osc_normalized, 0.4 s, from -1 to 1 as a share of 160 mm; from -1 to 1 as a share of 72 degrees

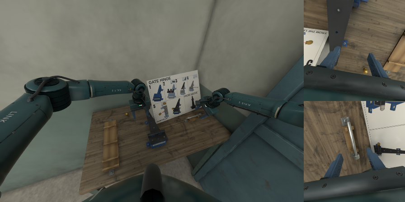R 593 -322 78, 32 10 -94, 89 31 34, 60. L 538 69 108, 2 -1 -100, -32 95 -1, 70. Base. Camera 115 1 573, 77 0 -64, 0 -100 0

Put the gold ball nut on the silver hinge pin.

[0.000, 0.000, 0.000, 0.000, 0.000, 0.000, -0.10, 0.361, 0.446, -0.118, 0.043, -0.117, 0.000, -0.10, 0.000, 0.000, 0.000]
